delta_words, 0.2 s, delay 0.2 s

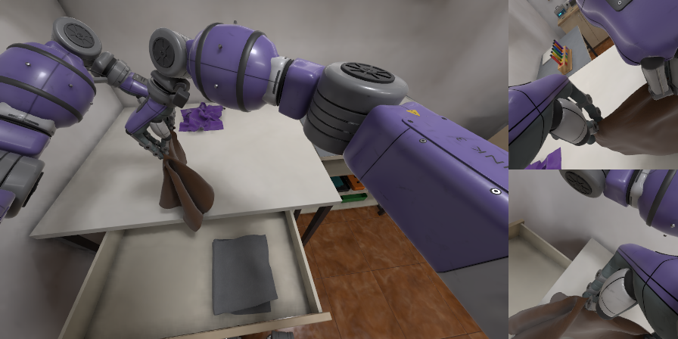R -230 288 308, 0 100 0, -98 0 -21, 0, tips 13 40 123, 22 48 125, 3 48 126, -12 47 122. L -257 288 431, -1 100 4, -98 -1 -21, 0, tips 15 -51 120, 25 -55 125, 5 -36 118, -10 -43 55. Base. Head 0 49. Camera 1326, 0 75 66, 100 0 0

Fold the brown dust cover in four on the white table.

R right 0t508542474i496473484m502486491r500500500 L right 0t506470479i493521489m499508494r500500500 B500500500
